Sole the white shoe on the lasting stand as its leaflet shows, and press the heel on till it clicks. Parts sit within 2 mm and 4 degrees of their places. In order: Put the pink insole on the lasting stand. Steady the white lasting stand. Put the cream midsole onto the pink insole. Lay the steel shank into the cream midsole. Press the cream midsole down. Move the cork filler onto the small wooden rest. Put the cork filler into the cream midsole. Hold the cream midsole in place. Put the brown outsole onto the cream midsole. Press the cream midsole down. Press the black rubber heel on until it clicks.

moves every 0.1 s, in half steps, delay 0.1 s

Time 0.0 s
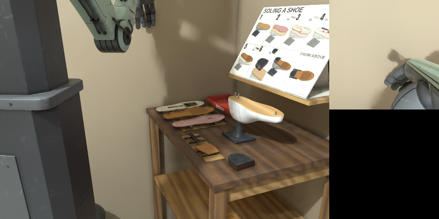C519 R477509560500600500516500599115t519487648i527625649m505626650r484626645e460514473

hold
R500506500
R500520500e500518500
R500536500e500536500
R500548500e500546498
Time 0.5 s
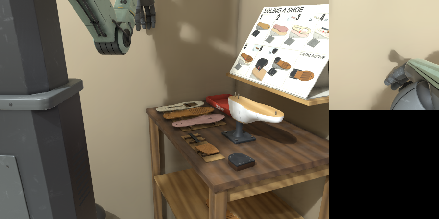C519 R477512560500600500516500599115t519487648i527625649m505626650r484626645e460516473

R500550500e499546496
R500546500e500544498
R500536500e500538502
R500520500e502530508
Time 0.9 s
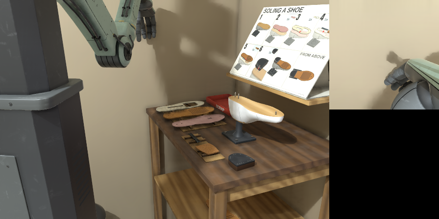C519 R477523560500600500516500599115t519487648i527625649m505626650r484626645e460526472

hold
R500500500
hold
hold
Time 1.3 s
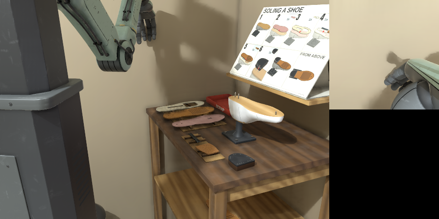C519 R477524560500600500516500599115t519487648i527625649m505626650r484626645e460530473

hold
Rm500499500
Ri498500500m500486501r500492501
Ri495500500m501449485r500462497
Ri493500499m502433456r502429468
